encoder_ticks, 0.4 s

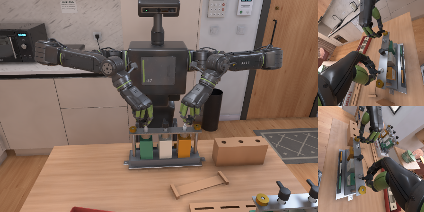R joints 117 45 -105 116 -78 50 -167, 428 -72 214, -2 0 -100, 53 85 -1, 15, tips 15 31 124, 24 60 125, 6 61 125, -10 43 56, -22 41 51. L joints 109 53 -95 119 97 -57 14, 422 107 215, 0 0 -100, -58 81 0, 14, tips 16 -32 124, 24 -60 125, 7 -61 125, -10 -43 56, -22 -42 51. Torso joints 465. Base. Camera 1160 -41 664, -88 4 -47, 4 100 0
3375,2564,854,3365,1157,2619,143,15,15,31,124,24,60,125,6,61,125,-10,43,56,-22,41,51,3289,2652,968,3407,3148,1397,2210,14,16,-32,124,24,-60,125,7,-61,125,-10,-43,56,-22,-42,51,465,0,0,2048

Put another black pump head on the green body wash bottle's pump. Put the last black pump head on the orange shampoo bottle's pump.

3382,2546,841,3406,1101,2605,238,0,16,49,119,22,51,123,6,51,121,-10,43,55,-21,41,51,3287,2637,960,3447,3101,1406,2295,1,19,-57,114,22,-48,121,6,-48,119,-10,-43,56,-21,-41,51,465,0,0,2048
